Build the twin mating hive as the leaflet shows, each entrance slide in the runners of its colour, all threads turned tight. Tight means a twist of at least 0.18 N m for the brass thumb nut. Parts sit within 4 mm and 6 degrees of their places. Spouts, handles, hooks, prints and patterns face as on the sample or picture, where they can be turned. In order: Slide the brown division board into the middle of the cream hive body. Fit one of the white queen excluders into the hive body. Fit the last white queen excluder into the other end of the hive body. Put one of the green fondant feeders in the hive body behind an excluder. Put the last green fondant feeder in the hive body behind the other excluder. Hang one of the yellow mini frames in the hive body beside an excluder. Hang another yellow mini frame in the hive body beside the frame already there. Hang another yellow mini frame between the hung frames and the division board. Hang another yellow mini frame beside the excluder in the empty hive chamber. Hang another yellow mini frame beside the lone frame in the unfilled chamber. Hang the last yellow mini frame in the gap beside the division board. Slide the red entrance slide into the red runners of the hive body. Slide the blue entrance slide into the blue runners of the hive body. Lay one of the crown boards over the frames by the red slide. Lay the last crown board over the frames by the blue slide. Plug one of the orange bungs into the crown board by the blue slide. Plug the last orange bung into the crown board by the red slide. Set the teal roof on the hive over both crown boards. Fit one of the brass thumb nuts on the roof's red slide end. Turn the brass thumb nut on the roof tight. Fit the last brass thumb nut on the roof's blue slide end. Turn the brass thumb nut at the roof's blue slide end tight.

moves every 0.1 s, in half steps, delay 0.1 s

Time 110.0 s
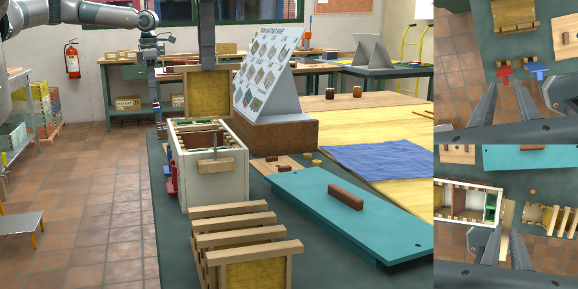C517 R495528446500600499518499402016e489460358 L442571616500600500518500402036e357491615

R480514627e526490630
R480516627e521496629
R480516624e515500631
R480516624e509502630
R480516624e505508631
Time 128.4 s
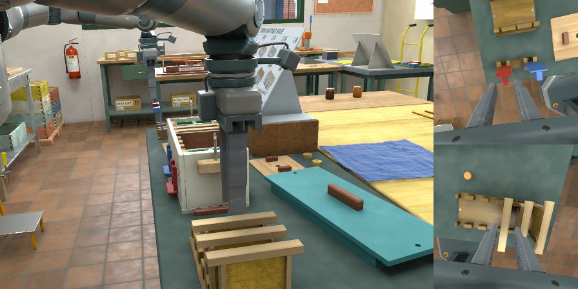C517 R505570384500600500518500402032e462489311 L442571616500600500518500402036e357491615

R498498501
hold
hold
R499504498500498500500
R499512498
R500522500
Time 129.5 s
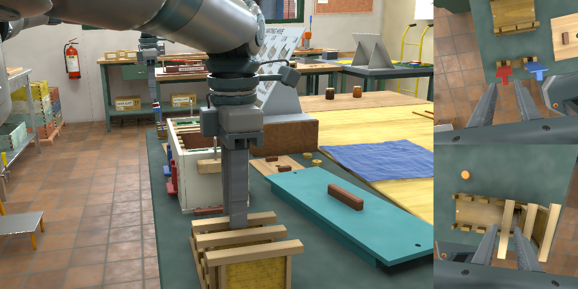C517 R505577384500600500519500402032e464491312 L442571616500600500518500402036e357491615

hold
R497500500500498497480
hold
R499498498500500500500
hold
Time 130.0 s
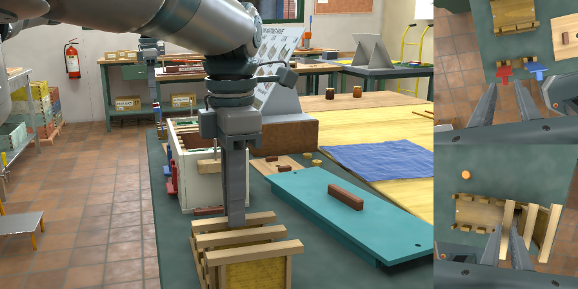C517 R505577384501600500520500402016e464491311 L442571616501600500518500402036e357491615

R499498498500500500494
R497488500500500500494
R497474500
R499450498
R500430500
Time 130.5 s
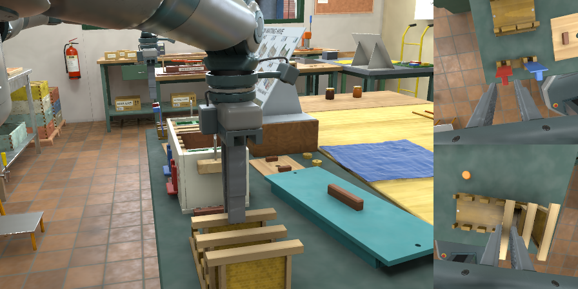C517 R505574384500600500519500402016e464491311 L442571616500600500518500402036e357491615

R498412504
R497400512
R492396536
R490398560
R487410587e552434561
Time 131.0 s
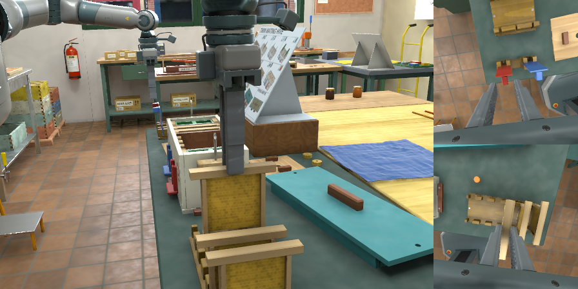C517 R504553389500600500519500402016e465484314 L442571616500600500518500402036e357491615

R483424602e558426574
R483436612
R481444616
R481448616
R480452617
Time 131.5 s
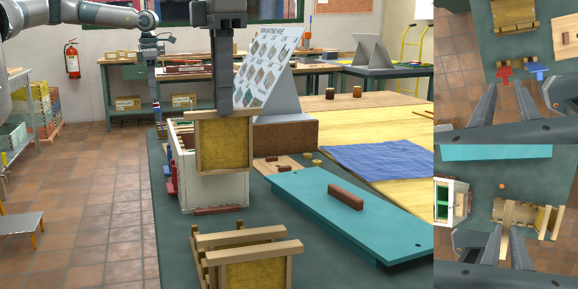C517 R502540410500600499519499402016e475471327 L442571616500600500518500402036e357491615

R481452619e546440603
R483452617e541440609
R483450617e535442611
R481454619e530448615
R482462620
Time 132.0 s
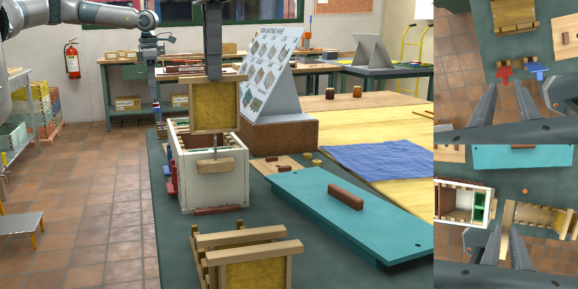C517 R498530436500600499519499402016e485458350 L442571616500600500518500402036e357491615

R482474620
R483502617
R484530609
R486562582
R492578553502502499500
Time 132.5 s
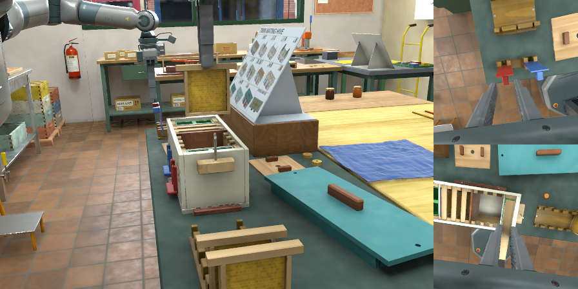C517 R494530464500600499519499402016e492453379 L442571617501600500518500402036e357491615

R495572524e519530533
R496554505e513522518
R496528498
hold
hold
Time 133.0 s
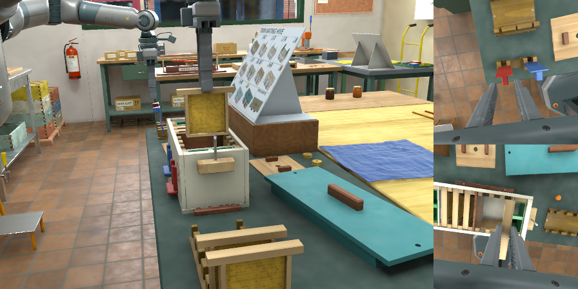C517 R494541467500600500518500402016e495457384 L442571616501600500518500402036e357491615

hold
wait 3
R499498496
R500498493
hold
hold
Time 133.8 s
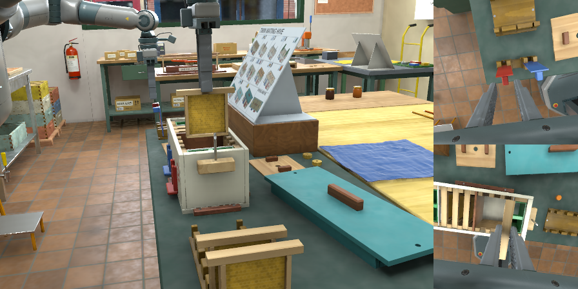C517 R494541467500600500518500402016e495457383 L442571616501600500518500402036e357491615

hold
hold
R500506500
R500516500501500502500
R500536500
R502554499
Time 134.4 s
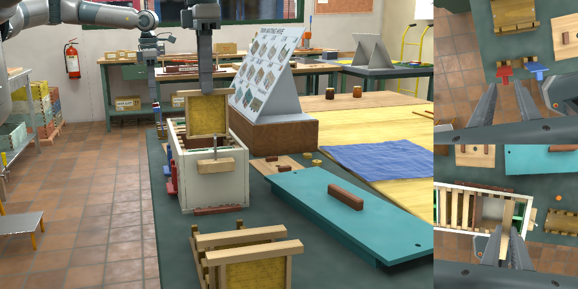C517 R494543467500600500518500402016e495459383 L442571617501600500518500402036e357491615

R500570497
R499578498502500499500
R499580498
R498578497e515540514
R498568497
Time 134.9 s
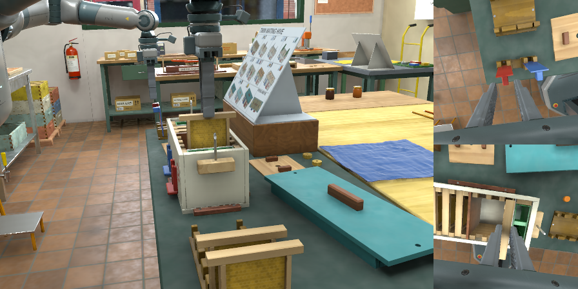C517 R494557467500600500518500402016e498466385 L442571616501600500518500402036e357491615

R498554497
R498542497
R499534498
R499528498
R500522497
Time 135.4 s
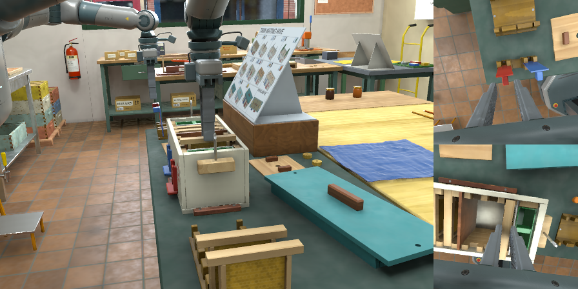C517 R494570467500600501518501402016e501473387 L442571616501600500518500402036e357491615

hold
hold
R498500497
hold
hold
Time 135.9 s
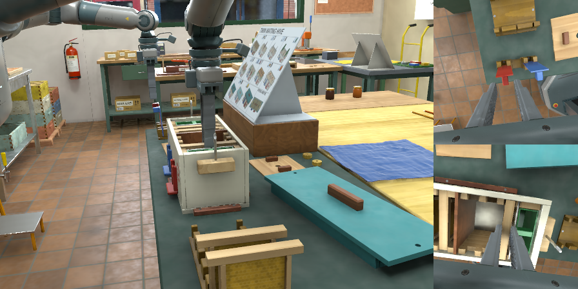C517 R494572467500600501518501402016e501474387 L442571616501600500518500402036e357491615

hold
hold
R499498498
hold
hold
R499498498500500500510
R499498498500500500506
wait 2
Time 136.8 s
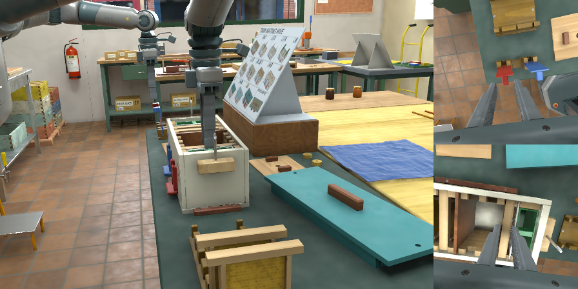C517 R494572467500600501518501402022e501474387 L442571616501600500518500402036e357491615

R499492498
R499480498
R499456496
R500428493
R500412473
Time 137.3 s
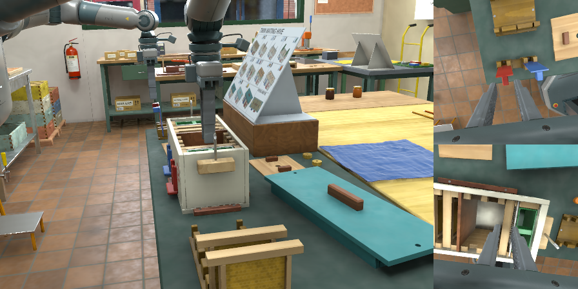C517 R494568467500600500518501402022e501472387 L442571617500600500518500402036e357491615

R504410442e477454435
R511430407e473468403
R515456382e470484385
R515482369498500501510
R516498366
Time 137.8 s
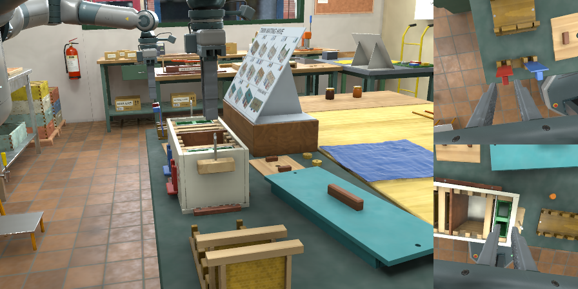C517 R496553452500600501518501402022e495464371 L442571616501600500518500402036e357491615

R516504366
R516506366
R516508366e447532382
R516508366e440534382
R516508366e435538389
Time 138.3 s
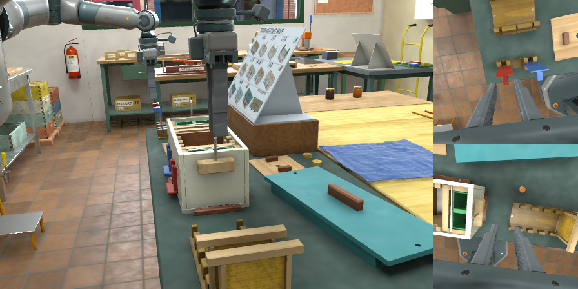C517 R501554420500600501518501402032e483471338 L442571616501600500518500402036e357491615

R516508366e431542394
R516510366
R514510368
R514514368
R515520369
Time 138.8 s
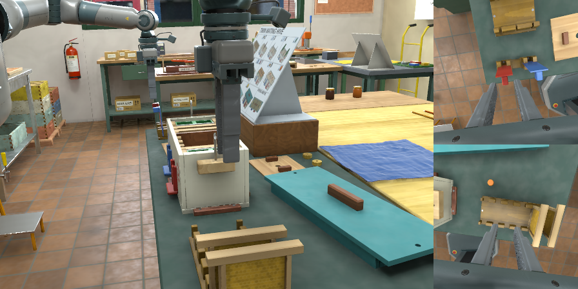C517 R504557395500600501518501402032e470480319 L442571616501600500518500402036e357491615

R515538382
R511558404
R507566435
R502558466
R500538487
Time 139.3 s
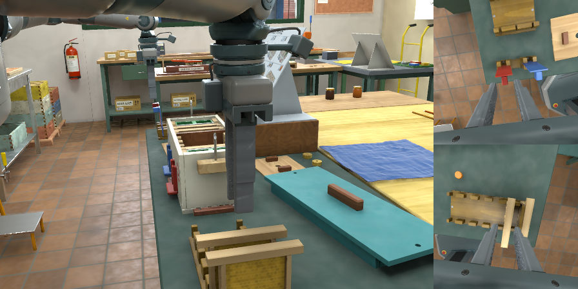C517 R507568373499600500518501402032e456493305 L442571616501600500518500402036e357491615

hold
hold
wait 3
R498498501
hold
hold
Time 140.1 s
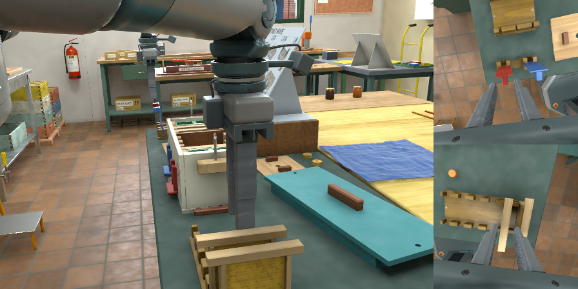C517 R507570373500600500518500402032e456494305 L442571616500600500518500402036e357491615

hold
R497506500
R498514501
R498528501
R498536501500498497500
R499534498
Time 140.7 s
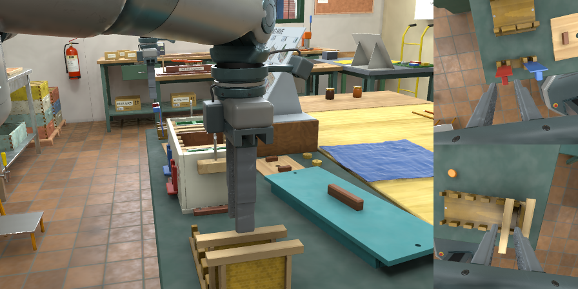C517 R507573373500600500518500402032e456494306 L442571616501600500518500402036e357491615

R497526500
R499514498500500500500
hold
hold
hold
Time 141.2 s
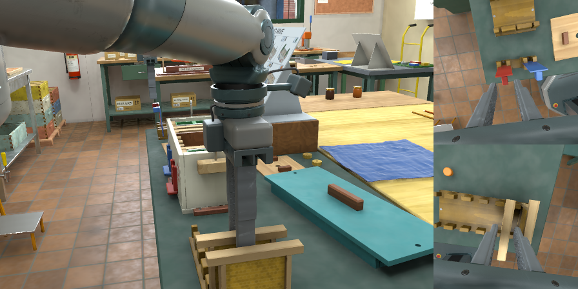C517 R507578373500600500519500402032e457495306 L442571616500600500518500402036e357491615

R497498500500500500480
hold
hold
hold
R499496498500500500494
R499486498
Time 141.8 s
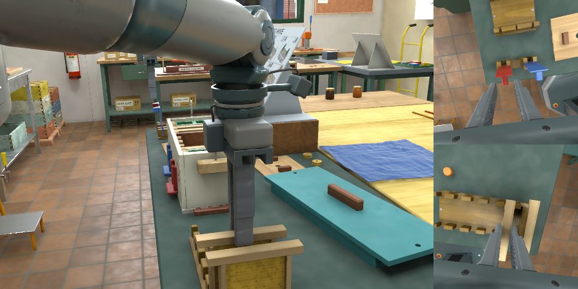C517 R507578373500600500519500402016e457495306 L442571616500600500518500402036e357491615

R499470498
R497448500
R497428502
R495414524
R491408549
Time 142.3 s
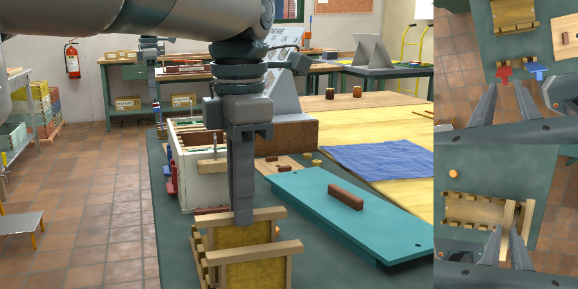C517 R507567374500600500519500402016e456493305 L442571616500600500518500402036e357491615

R486414582
R485424604e566436558
R481432616e572432571
R481436619e571428579
R478438618e568432584
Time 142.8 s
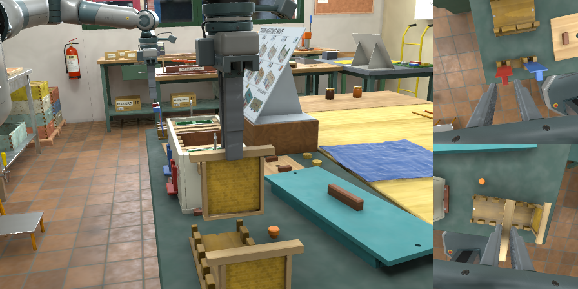C517 R504551395500600499519499402016e469481318 L442571616500600500518500402036e357490615

R481438619e565434591
R481438619e560434598
R482438620e555434601
R481438619e549436606
R479438620e544438609
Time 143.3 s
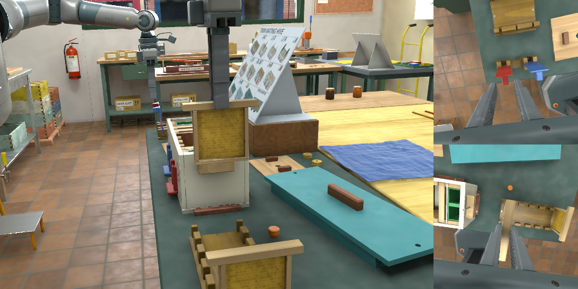C517 R500538421500600499519499402016e481466339 L442571616500600500518500402036e357491615

R481438619e538440611
R481440619e532444613
R481444619e527448617
R480450621e522454621
R478464625e520462625
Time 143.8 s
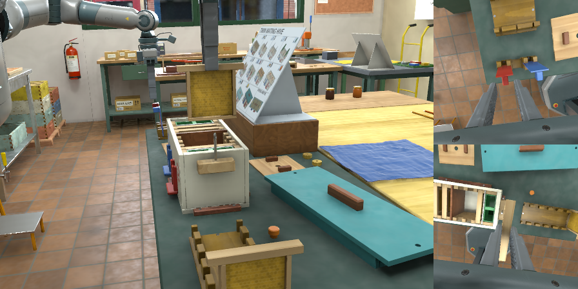C517 R497526445500600499519499402016e487455358 L442571616500600500518500402036e357491615

R480482627e518474629
R481518619
R483550605
R489580576
R492594546
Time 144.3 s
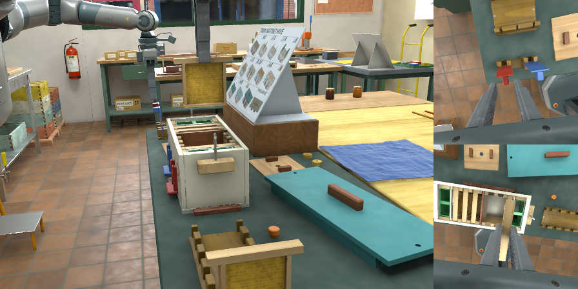C517 R493528471500600499519499402016e491451385 L442571617501600500518500402036e357491615

R496582518
R498560504
R498530497
R498512497
hold
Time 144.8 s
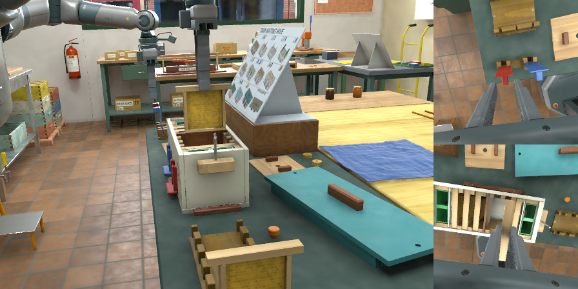C517 R492542475500600500519500402016e496458392 L442571616501600500518500402036e357491615

hold
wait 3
R499498496
R498498494
hold
R499498496
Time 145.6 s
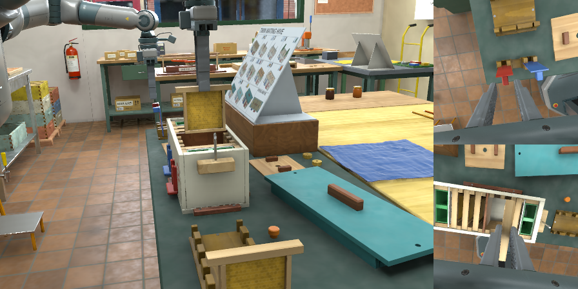C517 R492543475500600500519500402016e496458392 L442571616501600500518500402036e357491615

hold
hold
R499508498
R500520500501502502500
R500542500e509520508
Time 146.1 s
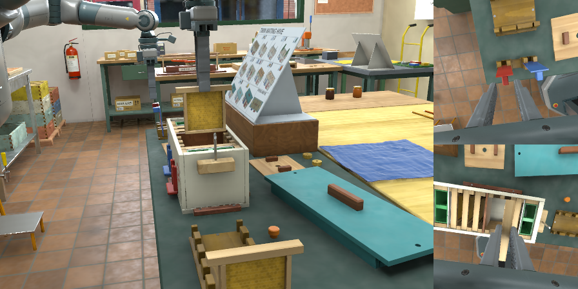C517 R492544475500600500519500402016e496459392 L442571616501600500518500402036e357491615

R502562499
R500578497502500499500
R498584497
R498584497
R498580497
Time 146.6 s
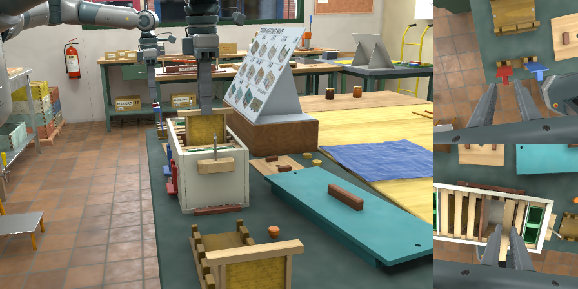C517 R493560476500600500518501402016e499467394 L442571616501600500518500402036e357491615

R499568498
R499552498
R499540498
R498534497
R498530497
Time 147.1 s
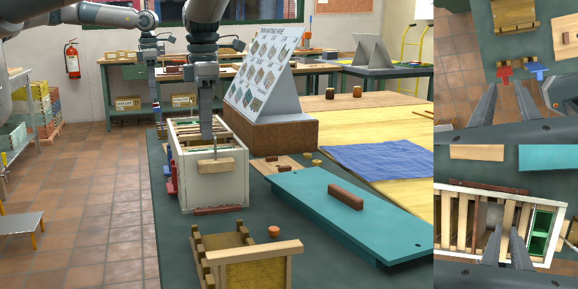C517 R493571476500600501518501402016e501473395 L442571617501600500518500402036e357491615

R498524497
hold
hold
R500500497
hold
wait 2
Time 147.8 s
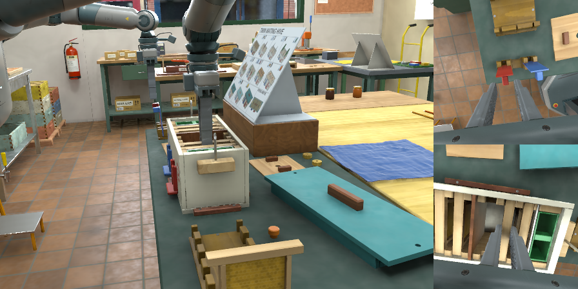C517 R493575476500600501518501402016e502476396 L442571616501600500518500402036e357491615

hold
R499500498
hold
hold
R499500498500500500510
R499500498500500500506
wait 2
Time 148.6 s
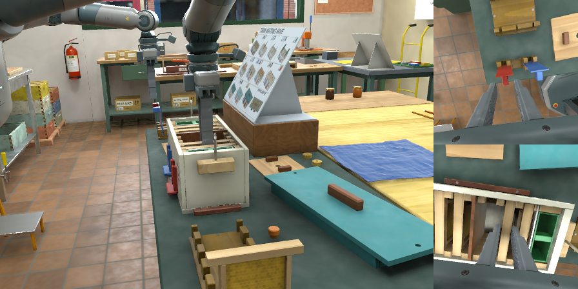C517 R493576476500600500518500402022e502476397 L442571617501600500518500402036e357491615

R498492497
R498480497e497486502
R498456497
R498430497
R501412482
R507406455
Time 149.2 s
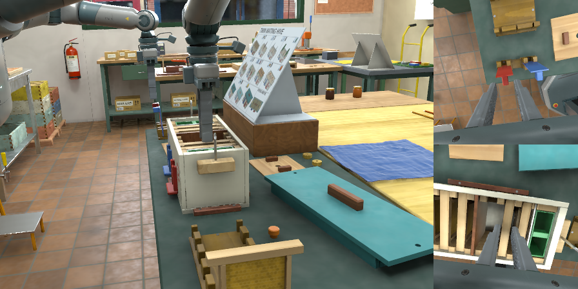C517 R493568476500600501518501402022e500470394 L442571617500600500518500402036e357491615

R512420422
R515442392e480474393
R517470375498500501510e480492378
R518488370e476502376
R518498370
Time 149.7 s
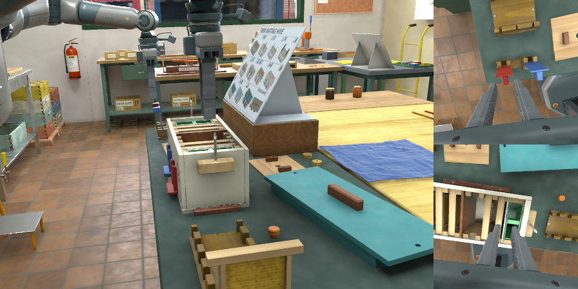C517 R496554457500600501518501402032e496465371 L442571616501600500518500402036e357491615

R517502368
R517504368500498500500
R518504367e453530376
R518506367e446530380
R518506367e442532388
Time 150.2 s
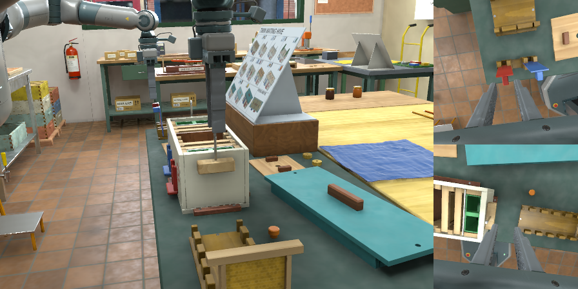C517 R500555429500600501519501402032e486470343 L442571616501600500518500402036e357491615

R520506369e437538392
R520504369497500500500e435542399
R517504368e430542405
R517504368
R518506367
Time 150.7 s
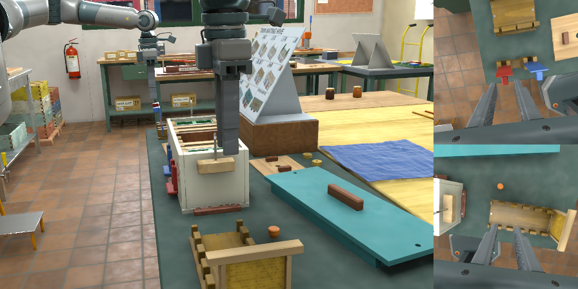C517 R504556401500600501519501402032e470480319 L442571616501600500518500402036e357491615

R520506369
R518510370
R518518373
R515534386497498500500
R513556406
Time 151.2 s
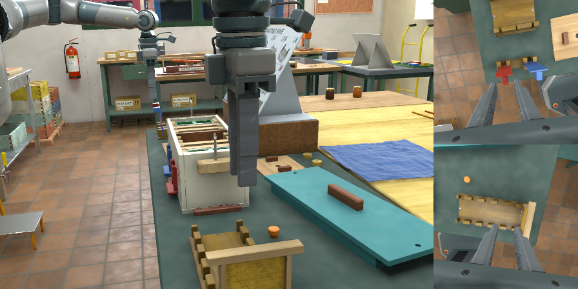C517 R508558375500600501519501402032e457490307 L442571616501600500518500402036e357491615

R508564437
R504556465
R500536487
R499518498
hold
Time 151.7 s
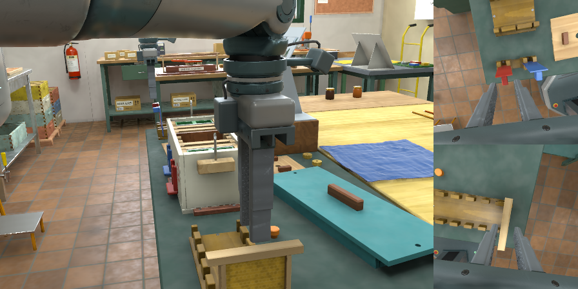C517 R510570362500600500520500402032e450497302 L442571616500600500518500402036e357491615

hold
hold
R499498498
hold
hold
R497498500
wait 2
R498504501
R498512501
R498526501
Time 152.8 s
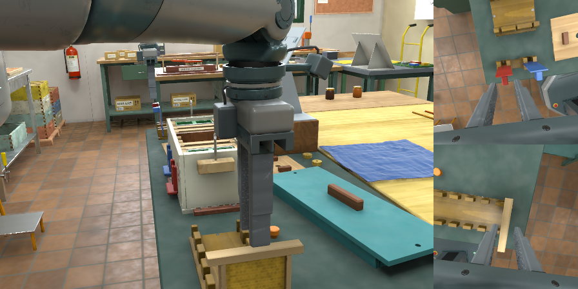C517 R510571362500600500520500402032e450497302 L442571616500600500518500402036e357491615

R498534501
R498534501
R498524501
R497514500502500499500
hold
